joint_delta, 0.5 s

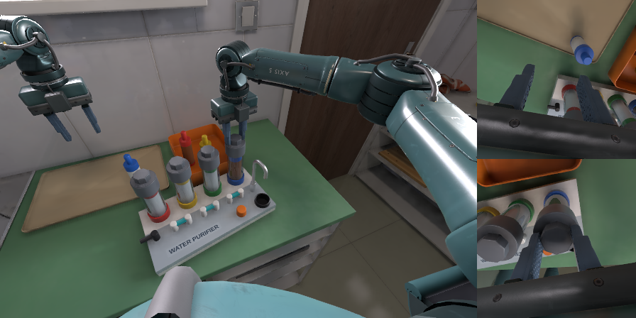R joints 93 23 -92 71 -87 90 -150, 560 -126 1014, 1 0 -100, 30 -95 0, 36. L joints 102 27 -102 51 -77 92 41, 613 256 1064, 0 0 -100, 31 -95 0, 54. Torso joints 427. Base. Camera 110 -21 1360, 71 -18 -68, -25 -97 0

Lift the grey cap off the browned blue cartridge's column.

R501502507501504510345490 L500501500502500500501500 B500500500
